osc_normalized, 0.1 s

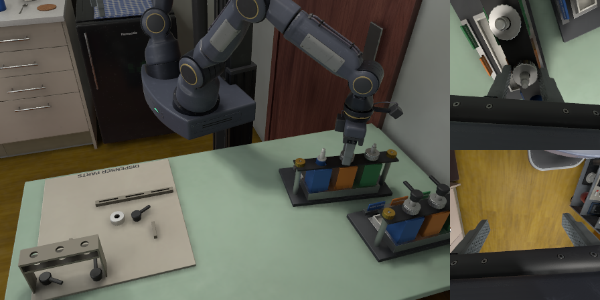R 250 -279 305, 0 0 -100, 0 100 0, 110. L -149 649 136, 0 1 -100, 68 73 0, 41. Base. Camera 510 1196 775, -37 -69 -62, -88 47 1

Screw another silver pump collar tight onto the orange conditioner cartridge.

[0.000, 0.000, 0.000, 0.000, 0.000, 0.000, -1.00, 0.001, -0.002, 0.000, -0.003, 0.000, 0.292, 0.25, 0.000, 0.000, 0.000]
